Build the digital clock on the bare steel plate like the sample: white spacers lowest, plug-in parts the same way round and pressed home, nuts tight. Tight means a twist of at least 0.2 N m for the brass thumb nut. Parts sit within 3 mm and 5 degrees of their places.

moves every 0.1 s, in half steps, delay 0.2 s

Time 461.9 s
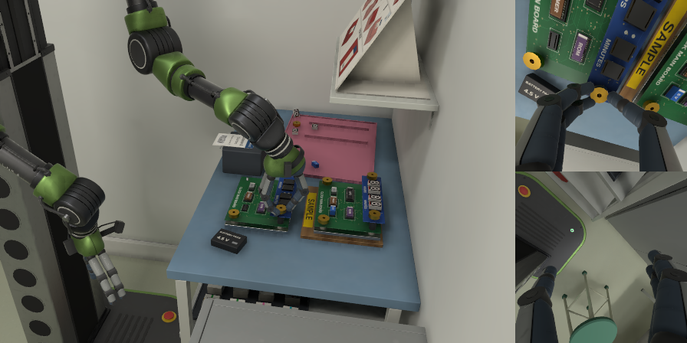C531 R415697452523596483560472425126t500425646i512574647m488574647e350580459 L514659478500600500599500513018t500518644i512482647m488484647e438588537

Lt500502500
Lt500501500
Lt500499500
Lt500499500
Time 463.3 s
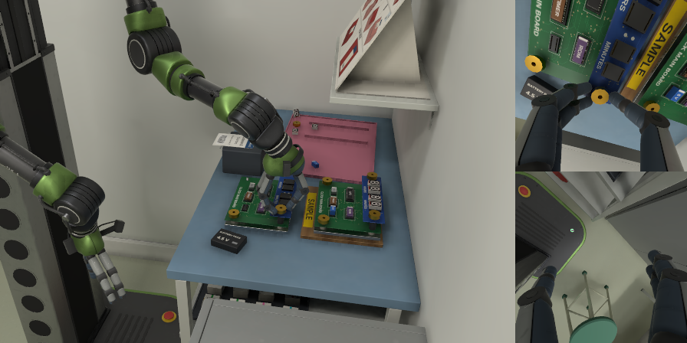C531 R415694453523596483560472425126t500425646i512574647m488574647e349578459 L514657479500600500599500513023t500520644i512478646m488481646e437586537

R499436501e496444501 L499436501t500503501i500499500m500497500e500446500
R499446501e500446500 L499446501t500503501m500497500e501446499
R499464501e507458499 L499464501m500498500e503452497
Lt500502501
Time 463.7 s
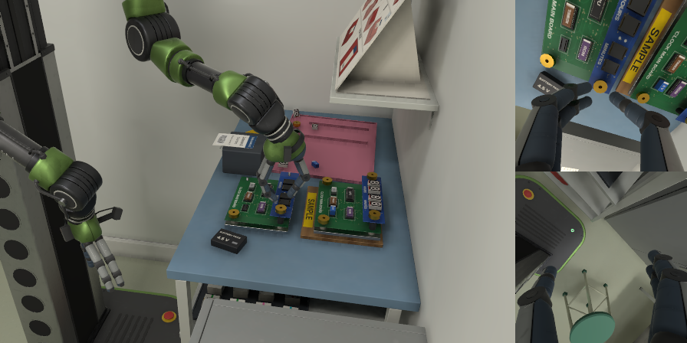C531 R415685453523596483560472425126t500425646i512574647m488574647e349568460 L514648479500600500599500513026t500521645i512478646m488479646e437577537

hold
L499498501t500501500
hold
hold
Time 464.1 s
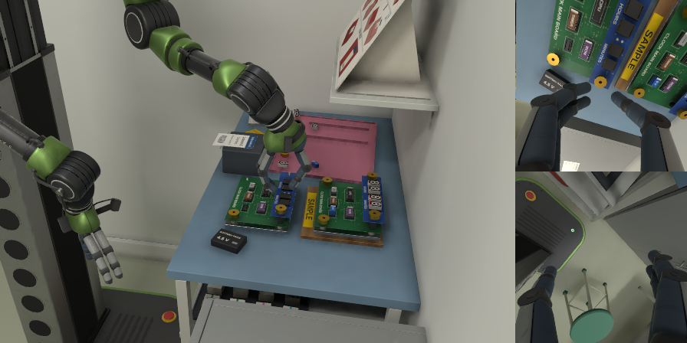C531 R415682453523596483560472425126t500425646i512574647m488574647e350565459 L514645478500600500599500513029t500524646i512478646m488478646e437573537

hold
B500504500
B500516500
B500533500
B501546500
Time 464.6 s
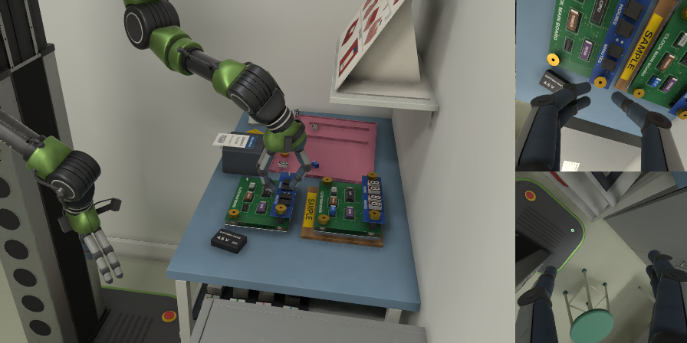C531 R415682454524596484560472425126t500425646i512574647m488574647e350565461 L514645480500600500599500513029t500524645i512478646m488478646e438573539

B501551500
B500547501
B500535501
B500517500
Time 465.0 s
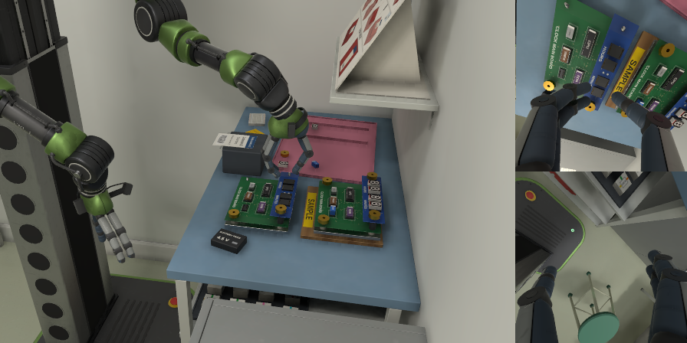C531 R419681477523596482560472425126t500425646i512574647m488574647e353565479 L518645504500600499599501513029t500524645i512478646m488478646e441574559

hold
hold
hold
hold
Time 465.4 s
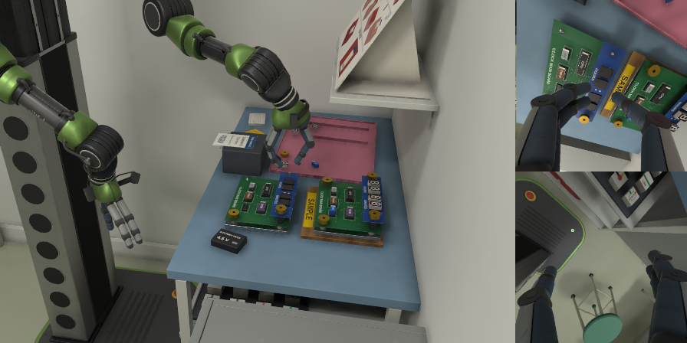C531 R419682478523596483560472425126t500425646i512574647m488574647e354565486 L518645504500600500599500513029t500524645i512478646m488478646e442573562

L500500514500498500500
hold
hold
hold
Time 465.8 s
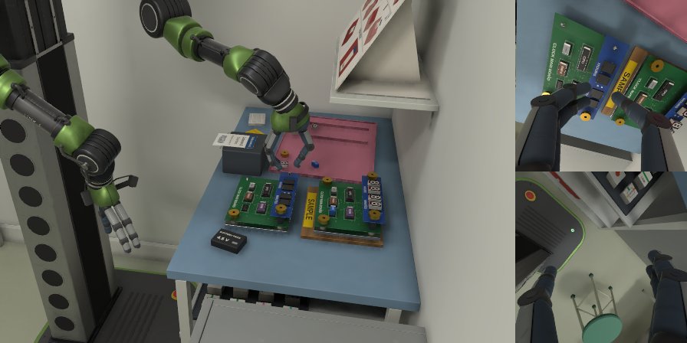C531 R419682478523596483560472425126t500425646i512574647m488574647e354565484 L518645504500600500599500513029t500524645i512478646m488478646e441573563

R499500496
L497498497
hold
hold
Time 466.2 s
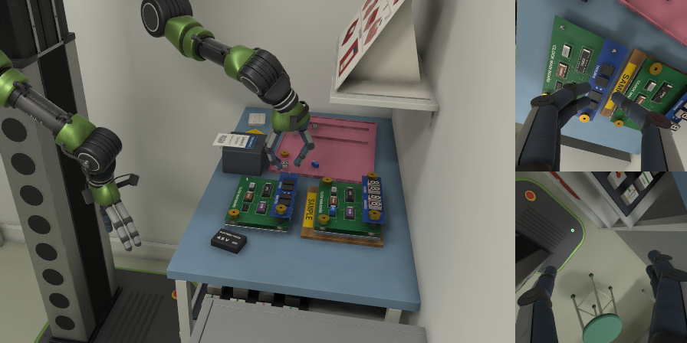C531 R419682478523596483560472425126t500425646i512574647m488574647e354565485 L518645504500600501599500514029t500524645i512478646m488478646e442573562

L500506525500490500500t500501500i500499500m500499500
L501514550500476500500
L503526585500458500500
L504534609499446499500
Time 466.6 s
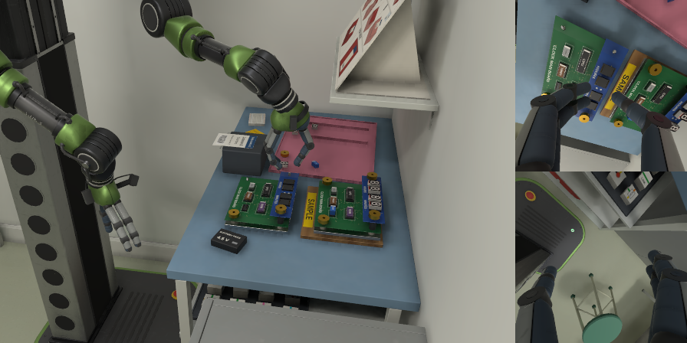C531 R419682478523596483560472425126t500425646i512574647m488574647e354565485 L518646509500600501598500521030t500524645i512477646m488477646e441574564

L504538629499438499500
L504540634500434500500
L504542634500432500500
L504542634501432499500
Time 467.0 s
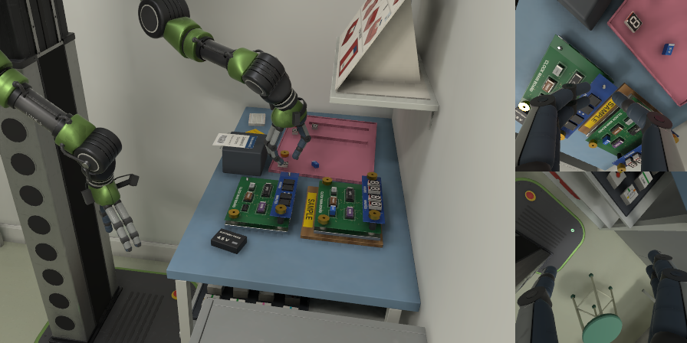C531 R419682478523596483560472425126t500425646i512574647m488574647e354565485 L519652527500600500587500550031t500525645i512477646m488477646e438576570

L504542634501434499500
L504540632503434500500
L504538623501440501500
L501534609500446500500
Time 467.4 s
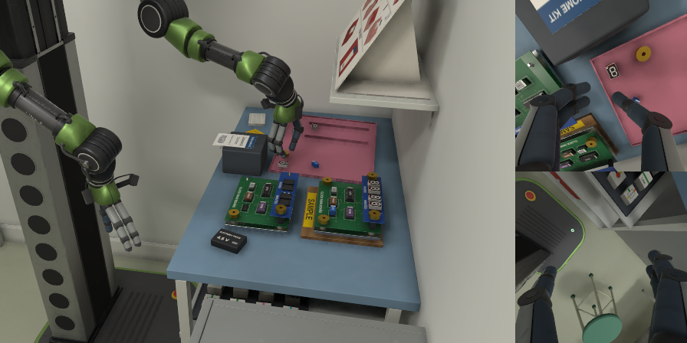C531 R419682478523596483560472425126t500425646i512574647m488574647e354565485 L520659549500600500561500580031t500525645i512477646m488477646e438577575

L501526586501458499500
L501518564501468499500
L500510537
L500504517500490500500
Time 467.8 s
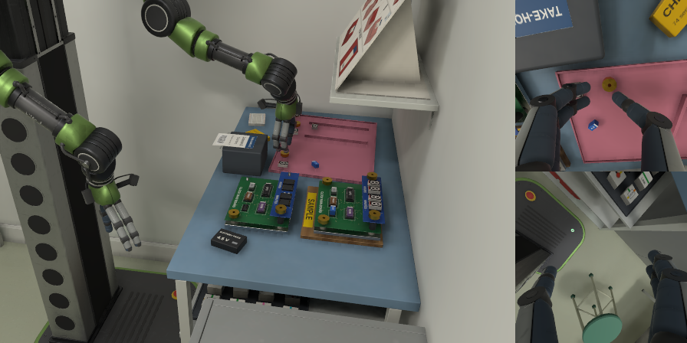C531 R419682478523596483560472425126t500425646i512574647m488574647e354565485 L521665566500600500535500594031t500525645i512477646m488477646e439577578

hold
hold
hold
hold
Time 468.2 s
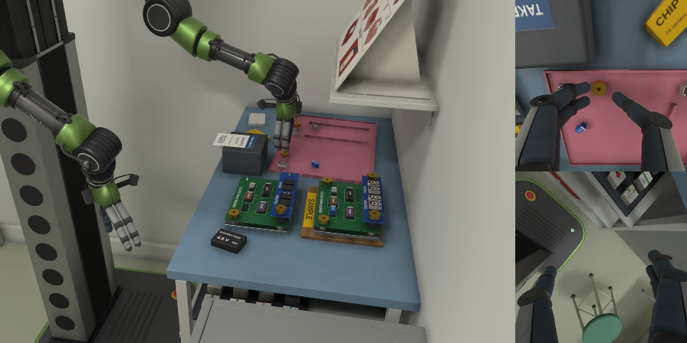C531 R419682478523596483560472425126t500425646i512574647m488574647e354565485 L521665567500600500532500595031t500525645i512477646m488477646e440576578

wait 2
L500508500501502501500
L499518499
L499528499
L499530499
L499526499
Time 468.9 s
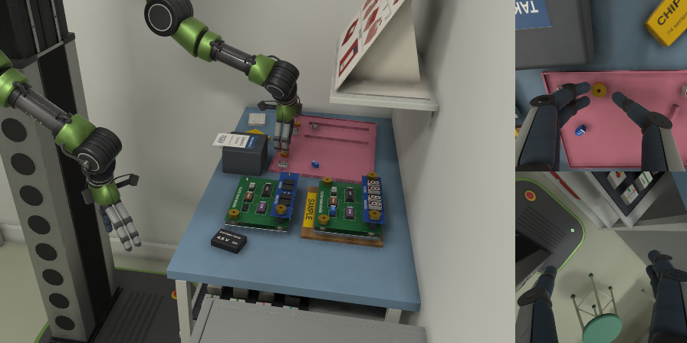C531 R419682478523596483560472425126t500425646i512574647m488574647e354565485 L521668567499600500533500594031t500525645i512477646m488477646e441576578

L499520499
L500510500
hold
L499500501
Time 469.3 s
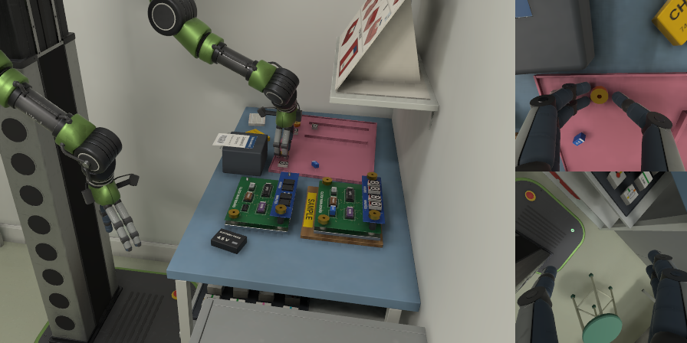C531 R419682478523596483560472425126t500425646i512574647m488574647e354565485 L521672567499600500533500594031t500525645i512477646m488477646e444575577

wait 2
Lt500495500i500504500m500504500
hold
Lt500495500m500504500
Lt500495500i500504500m500504500
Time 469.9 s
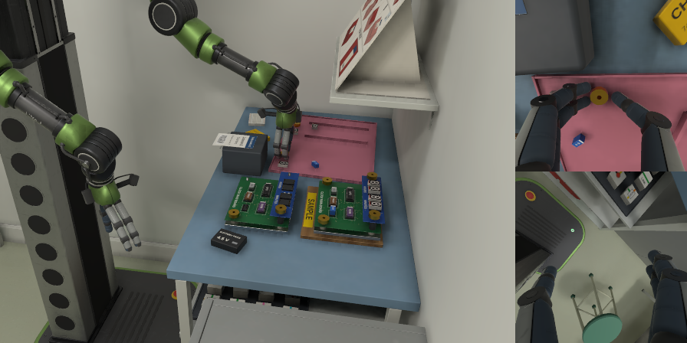C531 R419682478523596483560472425126t500425646i512574647m488574647e354565485 L521672567500600500533500594023t500521645i512480646m488480646e444575577

Lt500495500i500504500m500504500
Lt500495500i500504500m500504500
Lt500501500i500504500m500499500
Lt500496498i500502499m500503499
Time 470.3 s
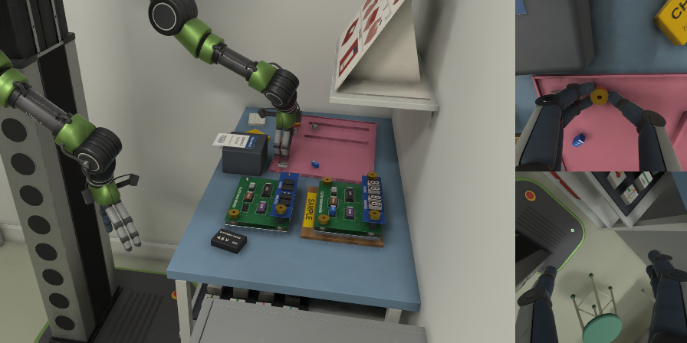C531 R419682478523596483560472425126t500425646i512574647m488574647e354565485 L521672567500600500533500594018t500517646i512482646m488482647e444575577

Lt500492497i500504498m500506498
hold
hold
Li500505499m500506498
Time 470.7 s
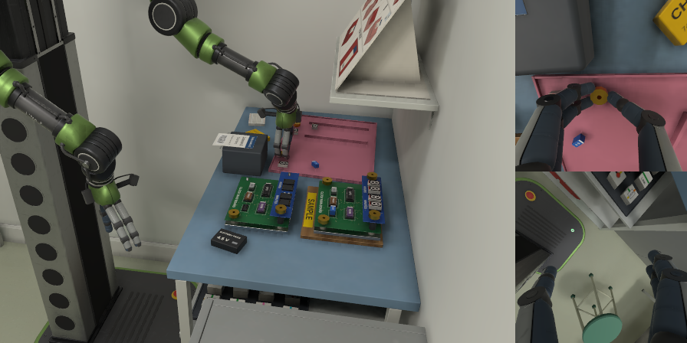C531 R419682478523596483560472425126t500425646i512574647m488574647e354565485 L521672567500600500533500594016t500516645i512483646m488483646e444575577

hold
hold
L499476493
L496456479500504500500t500493497i500506498m500507498
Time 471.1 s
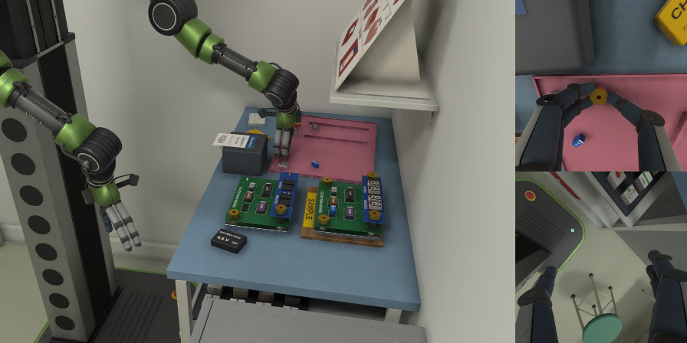C531 R419682478523596483560472425126t500425646i512574647m488574647e354565485 L521672567500600500533500594016t500516645i512483646m488483646e444575577

L493444439500510500500
L486450398500518500500
L478462367500522500500t500492497i500507497
L468474357500526500500m500508497
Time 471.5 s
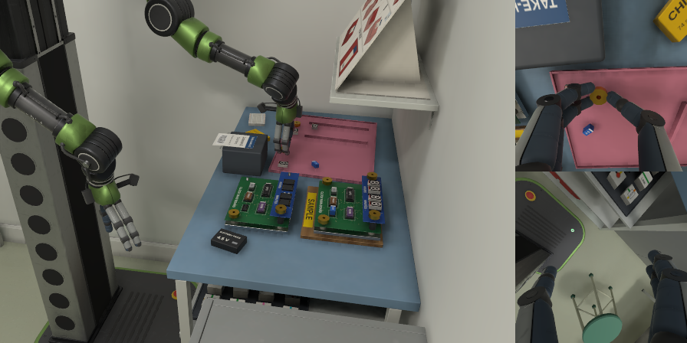C531 R419682478523596483560472425126t500425646i512574647m488574647e354565485 L520663556500600500539500592016t500516645i512483646m488483646e441576576

L444486364500532500500t500491497i500508497m500509497
L420494380500536500500
L404502404497536500500
L403506425497534500500
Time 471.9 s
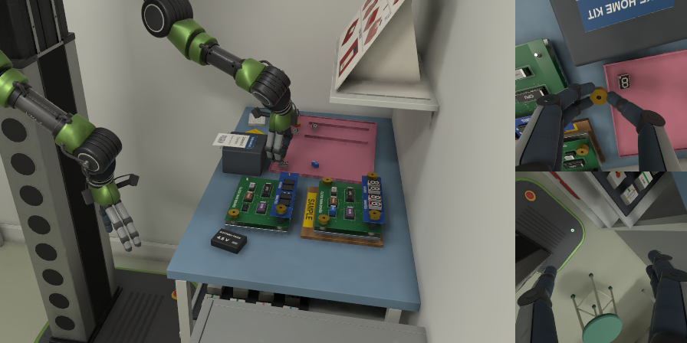C531 R419682478523596483560472425126t500425646i512574647m488574647e354565485 L512661536500600501553499585015t500516645i512483646m488483646e439576570

L417508447497526500500
L436508464499520499500
L462506482
L483504491499506501500
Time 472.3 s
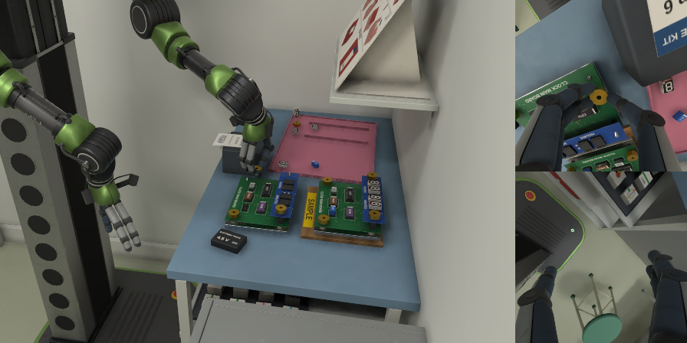C531 R419682478524596483560472425126t500425646i512574647m488574647e354565485 L498662525501600501567499574015t500516645i512483646m488483646e432577572

hold
hold
hold
hold
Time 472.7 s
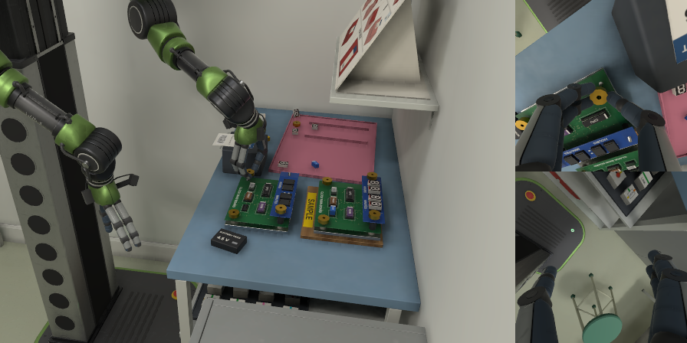C531 R419682478523596483560472425126t500425646i512574647m488574647e354565485 L496663523500600500569500573015t500516645i512483646m488483646e431577572

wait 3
L494500508497500503500
L490502516496500504500
L489506517496500504500
L493508510
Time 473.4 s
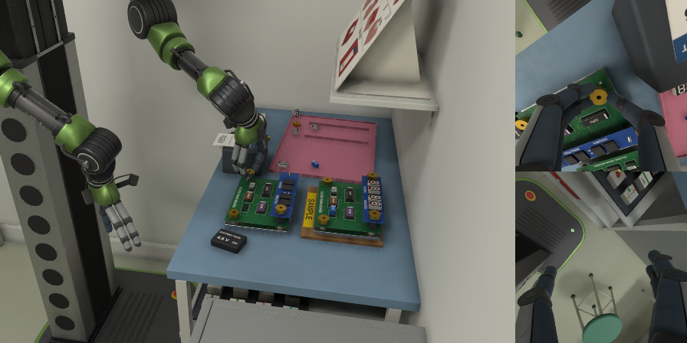C531 R419682478523596483560472425126t500425646i512574647m488574647e354565485 L495663524499600499569501573015t500516645i512483646m488483646e430578573

L497510503
L499510501
L500510500
L499508501
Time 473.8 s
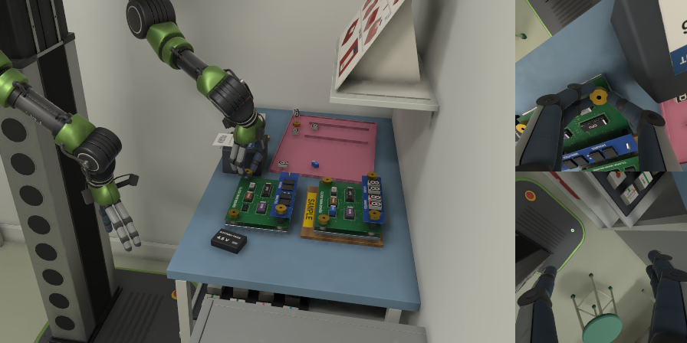C531 R419682478523596483560472425126t500425646i512574647m488574647e354565485 L494664525498600498569503573015t500516645i512483646m488483646e430578574

L499506501
hold
hold
hold
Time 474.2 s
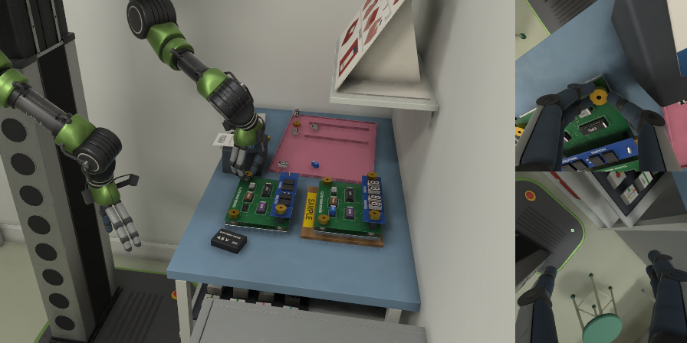C531 R419682478523596483560472425126t500425646i512574647m488574647e354565485 L494666525498600498569503573015t500516645i512484646m488483646e430578574

L500498500500522500500
L500500500499550501500
L500500500499590501500
L500500500499616501500
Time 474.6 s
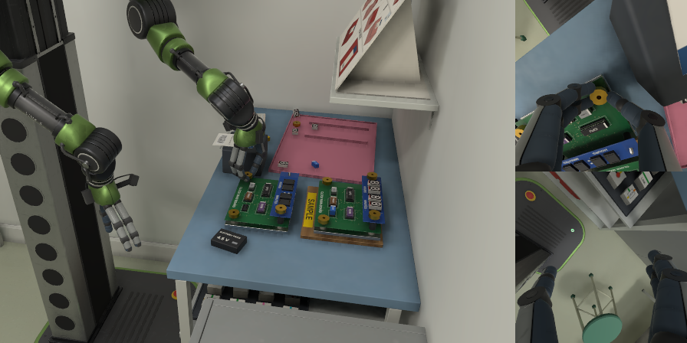C531 R419682478523596483560472425126t500425646i512574647m488574647e354565485 L494666525497600498580503560015t500516645i512483646m488483646e429578575

L499500499499630499500
L499500499499630499500
L499498499499622499500
L499498499499612499500
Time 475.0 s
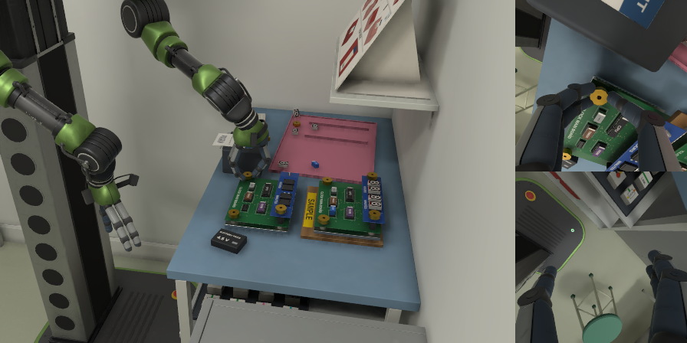C531 R419682478523596483560472425126t500425646i512574647m488574647e354565485 L495666525496600500600504501015t500516645i512484646m488484646e423579582

L500498500497582497500
L500498500497548497500
hold
hold
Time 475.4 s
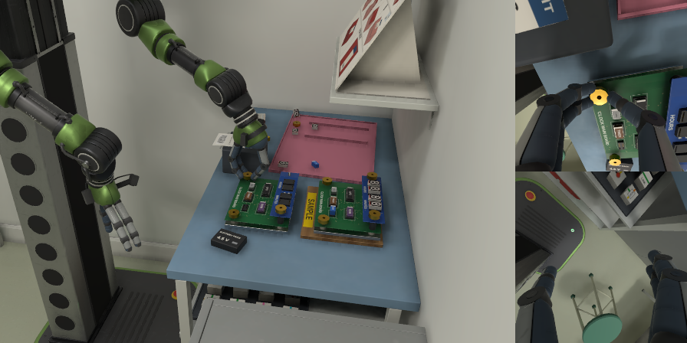C531 R419682478523596483560472425126t500425646i512574647m488574647e354565485 L495666524497600501586503449015t500516645i512484646m488483646e420579585

hold
hold
L500500500t500494498i500504499m500505498
Lt500499500i500501500m500501500
L499498501500482497500t500501500i500499500m500499500
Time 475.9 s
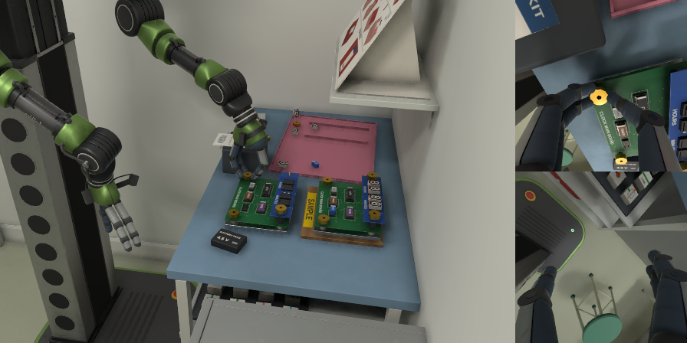C531 R419682478523596483560472425126t500425646i512574647m488574647e354565485 L495666524497600501586503449016t500516645i512483646m488483646e420579585

L497496503499460496500t500503500i500498500m500498500
L496496504499432496500i500498500m500498500
L497496503500410497500
L499496501500392497500
L501496501501376499500i500501500
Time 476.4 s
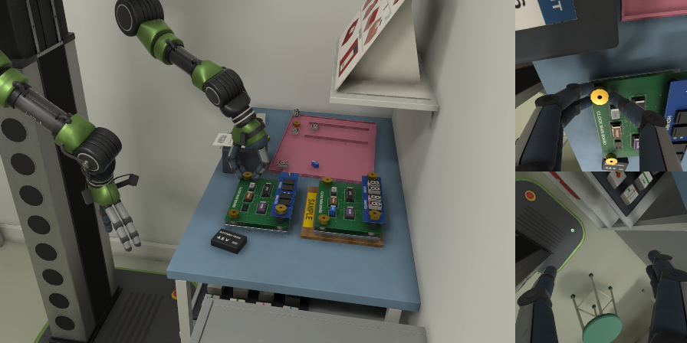C531 R419682478523596483560472425126t500425646i512574647m488574647e354565485 L494666525499600500596501471021t500520645i512481646m488481647e420579585

L501496501501364499500
L501498501501358499500
L500498500501356499500t500501500i500500499
L499498501500356500500i500499500
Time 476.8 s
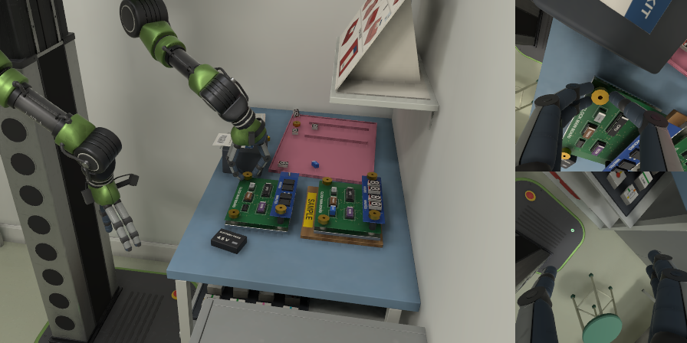C531 R419682478523596483560472425126t500425646i512574647m488574647e354565485 L494665525499600500591501541021t500520645i512482646m488480647e427578577

L497498500500356500500
L497498500501356501500
L497498500501358501500
L497498500500358503500
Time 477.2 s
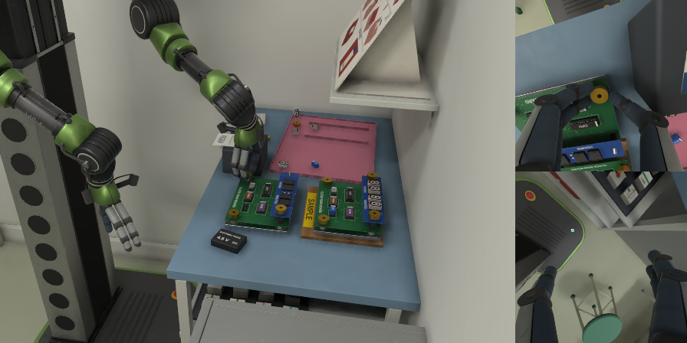C531 R419682478523596483560472425126t500425646i512574647m488574647e354565485 L494665525501600499530501595023t500521645i512481646m488480647e436575567

L497500500499358501500
L497498500499356501500t500501500i500499500
L497498500500356503500
L499498501500356503500
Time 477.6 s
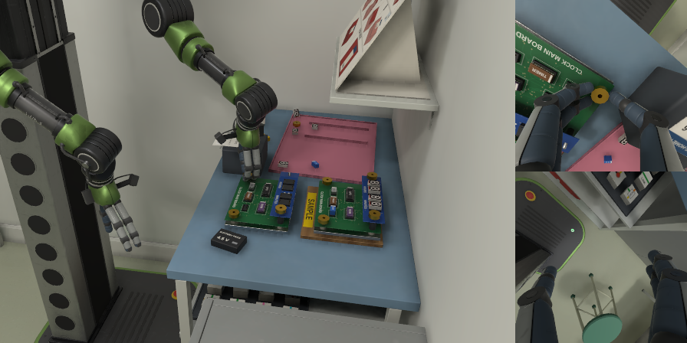C531 R419682478523596483560472425126t500425646i512574647m488574647e354565485 L494665525501600499450501586023t500521645i512481646m488480647e445572563

L499500501499358501500
L497500500500358500500m500499500
L497498500500358500500
L497496500500356497500
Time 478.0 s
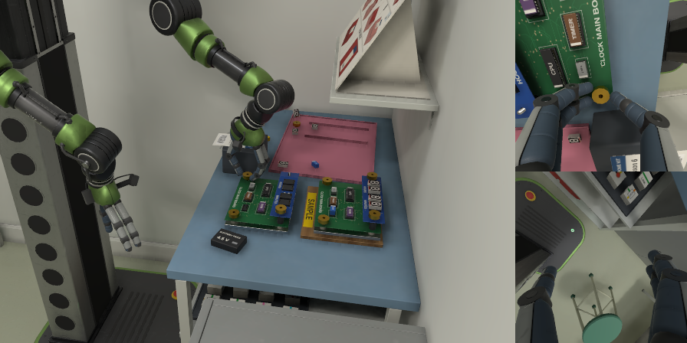C531 R419682478523596483560472425126t500425646i512574647m488574647e354565485 L494665525501600500400501510024t500522645i512480646m488480647e446573567

L497498500503358494500
L496498499509358489500
L497498497514366486500
L499498496517378486500
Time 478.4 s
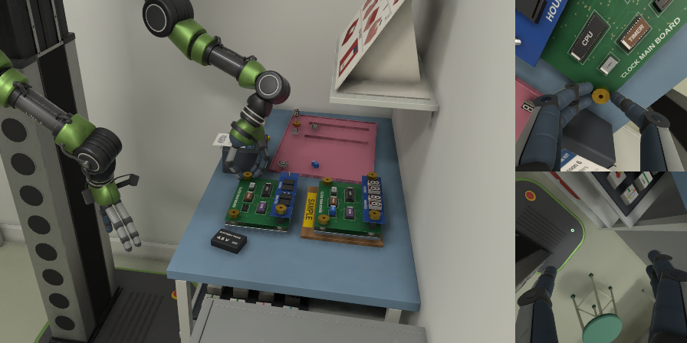C531 R419682478523596483560472425126t500425646i512574647m488574647e354565485 L494665524502600503419503441025t500522645i512480646m488479647e437577575

L499498496514406489500
L499500496508444494500
hold
hold
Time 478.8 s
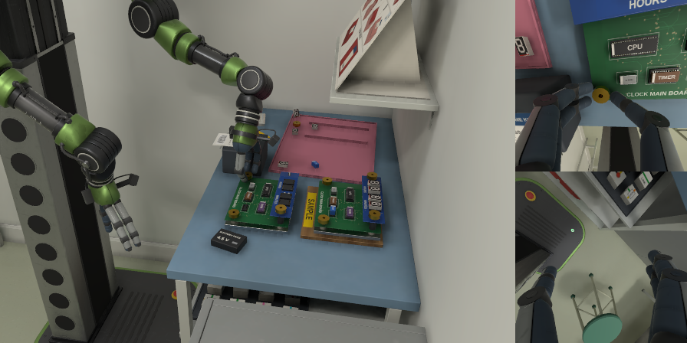C531 R419682478523596483560472425126t500425646i512574647m488574647e354565485 L494665524503599515477515404025t500522645i512480646m488479647e429578579

hold
hold
Lt500497500i500502500m500504500
L499498501500504500500t500495500i500504500m500505500
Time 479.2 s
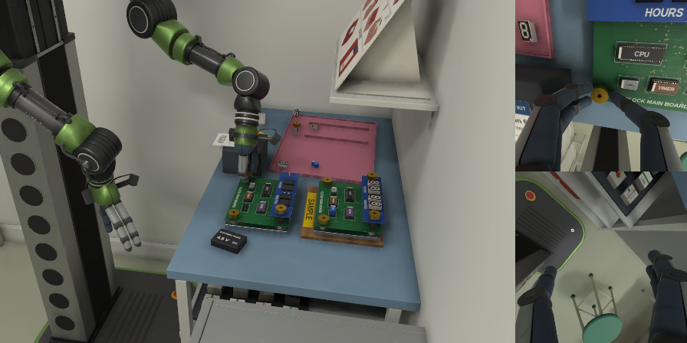C531 R419682478523596483560472425126t500425646i512574647m488574647e354565485 L494665524503599515479516403024t500521645i512480646m488480647e429578579

L499500501500518500500m500505500
L499500501500538500500t500498500i500504500m500506500
L497500503500570500500t500498499i500501500m500502499
L496500504500600500500t500494498i500504499m500504498
L497500503500620500500t500490496i500507497m500506497
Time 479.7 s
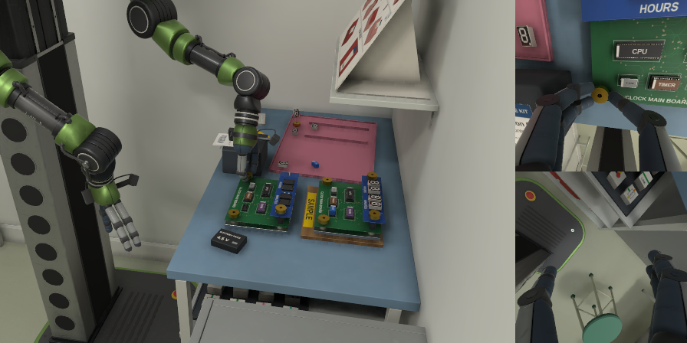C531 R419682478523596483560472425126t500425646i512574647m488574647e354565485 L494665524505599515467516407018t500519646i512482647m488484647e430578578

L497498503500628500500t500489496i500508497
L497498503500630500500m500506498
L499498504500630500500
L499498504500630500500
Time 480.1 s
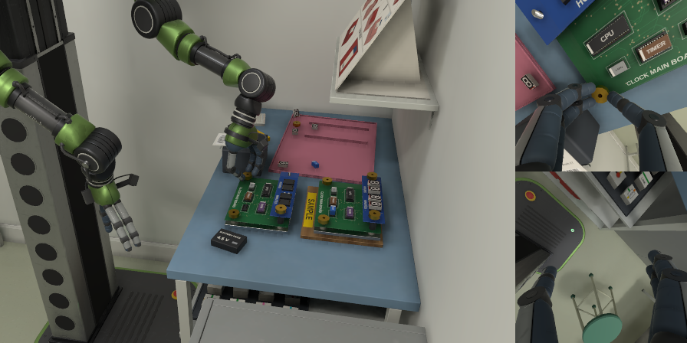C531 R419682478523596483560472425126t500425646i512574647m488574647e354565485 L493665524514599508416516449015t500517645i512484646m488485646e434577575

L501498504501630501500m500507498
L501498504501630501500
L501498504501628501500
L501498504501618501500
